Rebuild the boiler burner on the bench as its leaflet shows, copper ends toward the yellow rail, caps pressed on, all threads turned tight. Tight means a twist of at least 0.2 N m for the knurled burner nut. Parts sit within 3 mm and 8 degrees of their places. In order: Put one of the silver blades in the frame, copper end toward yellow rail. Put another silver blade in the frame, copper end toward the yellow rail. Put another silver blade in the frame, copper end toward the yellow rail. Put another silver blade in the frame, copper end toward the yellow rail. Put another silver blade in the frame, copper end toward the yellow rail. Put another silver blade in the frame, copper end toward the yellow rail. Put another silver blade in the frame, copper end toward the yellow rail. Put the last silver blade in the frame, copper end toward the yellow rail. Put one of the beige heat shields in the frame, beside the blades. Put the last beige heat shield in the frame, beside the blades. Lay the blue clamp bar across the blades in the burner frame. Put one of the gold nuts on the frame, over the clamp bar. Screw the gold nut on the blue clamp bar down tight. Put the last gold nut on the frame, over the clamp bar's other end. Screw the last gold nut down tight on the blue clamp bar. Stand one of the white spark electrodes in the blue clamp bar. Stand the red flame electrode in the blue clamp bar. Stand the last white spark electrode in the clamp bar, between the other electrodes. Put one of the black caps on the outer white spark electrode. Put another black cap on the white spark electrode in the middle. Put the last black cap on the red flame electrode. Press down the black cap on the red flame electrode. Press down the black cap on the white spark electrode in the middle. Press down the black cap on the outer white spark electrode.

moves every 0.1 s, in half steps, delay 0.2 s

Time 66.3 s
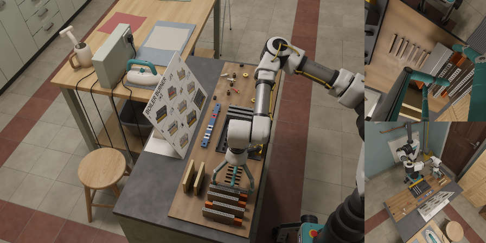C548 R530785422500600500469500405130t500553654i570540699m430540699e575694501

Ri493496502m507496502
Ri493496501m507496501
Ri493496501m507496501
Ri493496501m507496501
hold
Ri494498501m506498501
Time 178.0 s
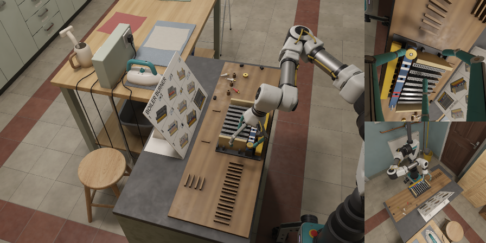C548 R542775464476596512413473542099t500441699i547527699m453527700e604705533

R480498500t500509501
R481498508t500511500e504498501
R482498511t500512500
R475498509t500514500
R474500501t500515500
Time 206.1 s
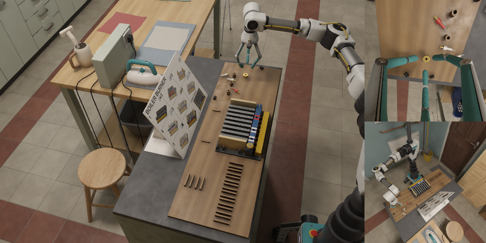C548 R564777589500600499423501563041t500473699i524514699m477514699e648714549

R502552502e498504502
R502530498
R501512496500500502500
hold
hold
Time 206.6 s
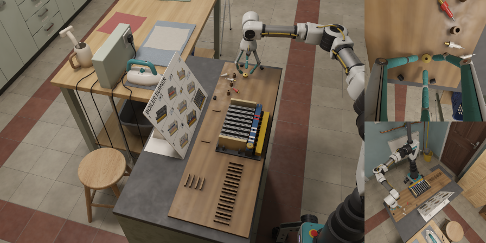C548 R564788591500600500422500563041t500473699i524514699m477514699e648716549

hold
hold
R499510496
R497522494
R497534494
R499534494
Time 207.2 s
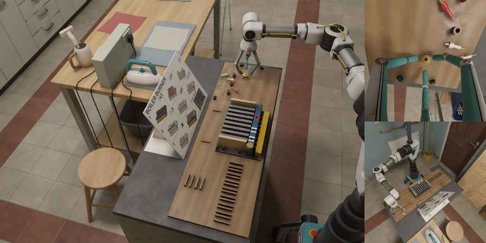C548 R564790590500600500422500562041t500473699i524514699m477514699e648716549

R501522496
hold
R502500498
hold
hold
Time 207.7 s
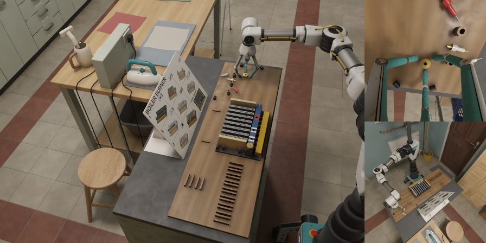C548 R564795590500600500422500562041t500473699i524514699m477514699e648717549

Rt500504500i496497500m504497500
Rt500510500i491495500m509494500
Rt500511500i490494500m510494500
Rt500501500i499500500m501500500
Rt500503499i495497498m505497498
Rt500508497i489494495m511493495
Rt500513496i484491494m516491494
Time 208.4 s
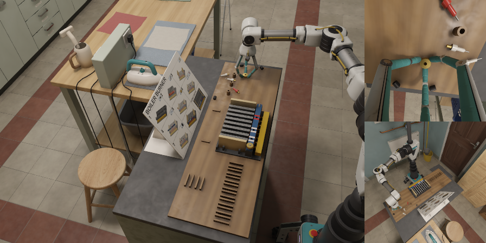C548 R564795590500600500422500562026t500480699i517510699m483510700e648717549

hold
Ri486492496
Rm515491495
hold
Rt500510497
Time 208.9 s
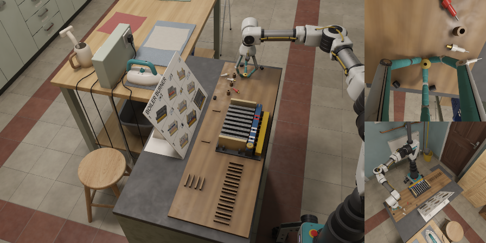C548 R564795590500600500422500562021t500483698i515508699m485509699e648717549

hold
hold
R502482498i485493494
R502466498500498500500
R501440496500496500500
R503420493500492500500
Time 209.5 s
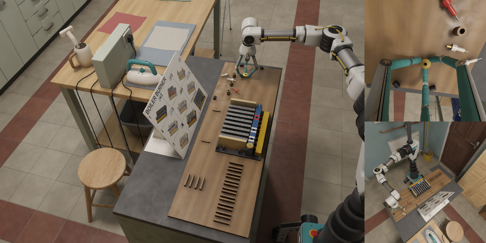C548 R564794590500600500422500562021t500483698i514508699m485509699e648717549

R504400489500484500500t500508498i488495496m513492495
R504388477500474500500t500506499i491496497m511494496
R507402448500464498500
R509426417500458498500i491496497
R511458392500454498500
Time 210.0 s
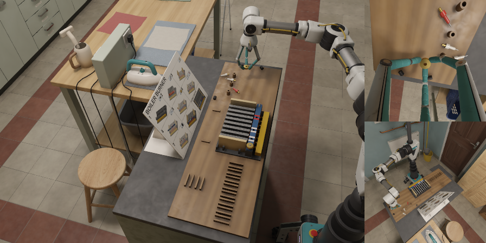C548 R564778589499600500417499555021t500483698i514508699m485508699e648714549

R513480382500450500500
R512494378500448500500t500508497i488495496m513493495
R512498378500448498500t500510497i487494496m514492495
R512498378498448498500i486493495m516492494
R512498378498448498500e514498499
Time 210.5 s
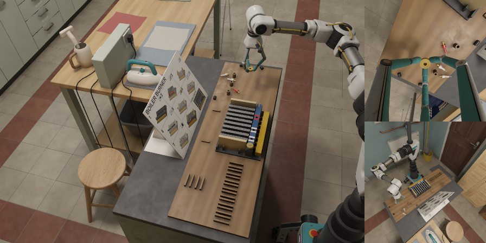C548 R566768566499600501402499520021t500483699i514509699m485508699e656715549

R512496378498448500500e510496500
R512496376498450500500e504496499
R512498376498456498500e496498501
R511500382498462498500e492498499
R511504394498470500500e490498500
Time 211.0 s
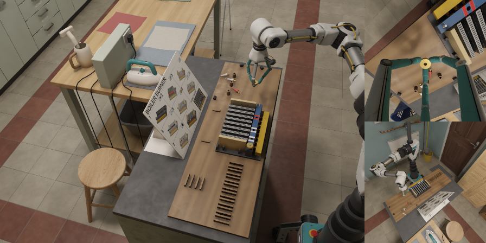C548 R568769540500600501402500482021t500483698i514508699m485509699e658714549

R510510411498478500500e492498499
R509518437498486500500e496502503
R505522462e500502500
R503518481
hold
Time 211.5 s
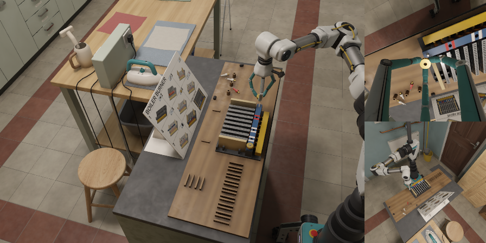C548 R570771521500600501407500464021t500483698i514508699m485509699e655714549

hold
Ri485494495m515491494
hold
hold
R502498500
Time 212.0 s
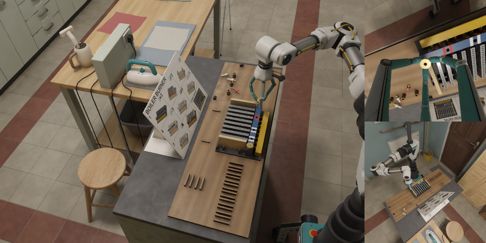C548 R570773519500600500407500463021t500483698i514509699m485509699e655714549

R504500499
R504504499
R504506499
R504508497
R502508498
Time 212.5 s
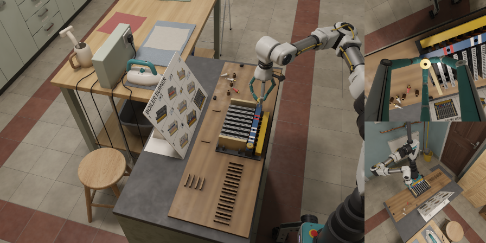C548 R570774519500600500407500463021t500483698i514509699m485508699e656714549

R502510498
R502510498
R502510498
R502512498
R502512498
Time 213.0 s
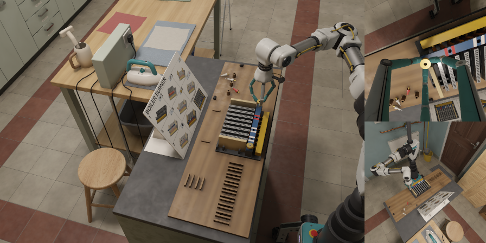C548 R570776520500600500407500463021t500483698i514509699m485508699e656715549

R502512498
R502508498
hold
hold
R502500498500526500500
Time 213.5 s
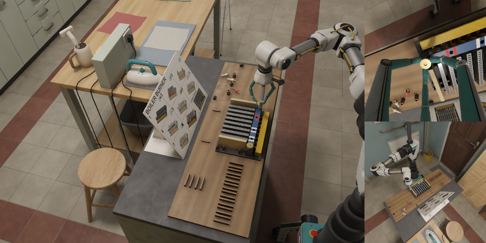C548 R570779519500600500407500463021t500483698i514509699m485509699e657715549

R502500498500554500500m516492494
R500500498500576500500
R500500498500578500500
R502500498500558500500
R502500498
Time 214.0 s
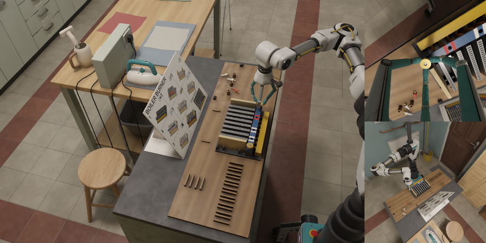C548 R570779519500600500400500493021t500483698i515508699m486509699e657715549

hold
Ri483495495m514490495
hold
hold
R498498498t500505499i492498498m508495498
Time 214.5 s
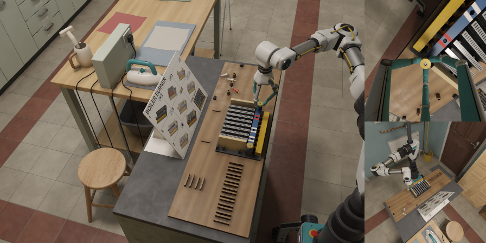C548 R570779519500600500401500512021t500483698i515508699m486509699e657715549

R494496499t500501500i500499500m501500500
R490494500t500499500i501500500m500501500
R486492501500502502500t500499500i501501500m499502500
R483490507502504512500t500500499i501502500m498502500
R482486513506508523500t500501499i502502500m497502500
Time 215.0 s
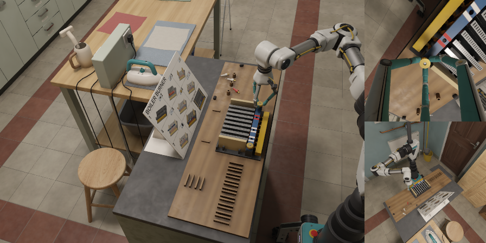C548 R569779520500600500401500512024t500479699i516508699m485509699e655715549

R483482517508512533500t500497499i508505500m492504500
R484480521507514537500t500492498i512508500m487506500
R482482522506512533500t500487498i516510500m484508500
R481486520503508528500t500482498i516510500m483509500
R477490520t500478499i516509500m484509500
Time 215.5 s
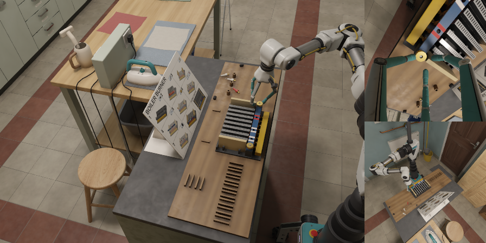C548 R565776524482598504403482519051t500464699i526515699m474515699e665717549

R475494519501502508500t500486500i513508500m486508500
R478498502t500496501
R483498483t500503501
R495496472t500503501
R506496475
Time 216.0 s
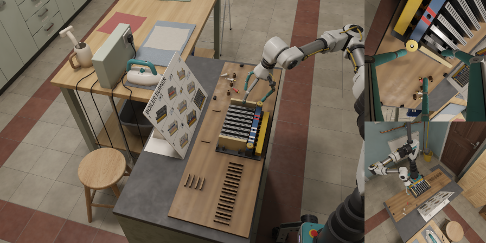C548 R559775527473596506406473521096t500443699i547527699m453527699e665717549

R509496474
R507496472
R503498471t500503500
R497498472t500506500
R491498475t500508501
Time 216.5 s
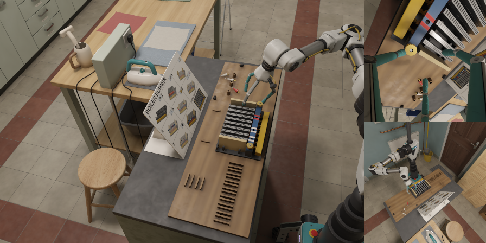C548 R560775524474596507406473520098t500442699i547527699m453527699e665717549

R486496480t500509501
R483496487t500510501
R482496491t500512500
R481498497t500513500
R478498502t500514500
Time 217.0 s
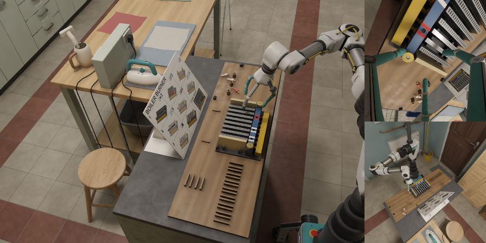C548 R559775519474596506406473521100t500439700i547527699m453527699e662717549

R475496496t500515500
R479496488t500514500
R513498481t500506499
R550498483t500495500
R565496512t500491500
